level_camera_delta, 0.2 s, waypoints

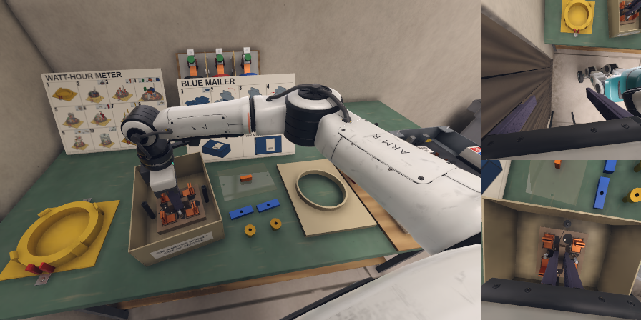R -181 445 287, 0 100 0, 35 0 -94, 14. L -499 75 -192, 0 100 0, 94 0 34, 128. Base. Head -20 44. Camera 487, 0 69 72, 100 0 0

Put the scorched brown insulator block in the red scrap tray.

R500492500500500500487 B500500500
